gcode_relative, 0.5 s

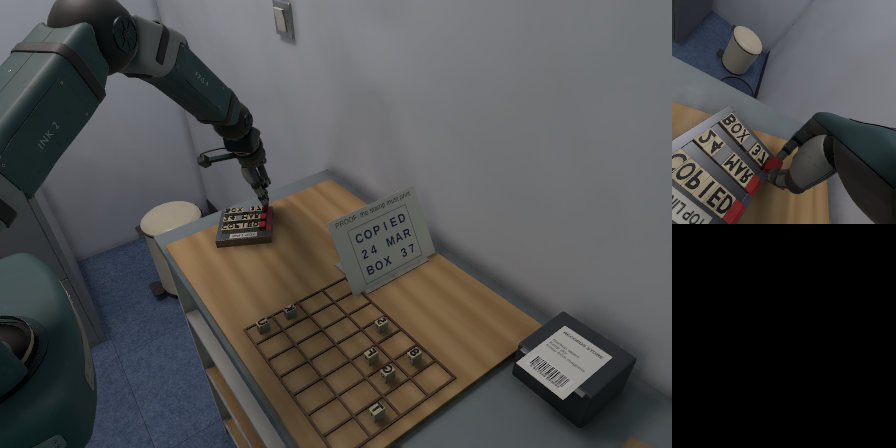R 574 409 65, 7 -28 -96, 50 84 -21, 8, tips 15 29 125, 15 61 126, 7 43 72. Base. Camera 207 -482 655, 43 69 -58, 82 -57 -6

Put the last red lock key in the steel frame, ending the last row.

G91 G1 X-3.9 Y2.8 Z-6.8 A-0.7 B1.1 C-0.1 S0.0
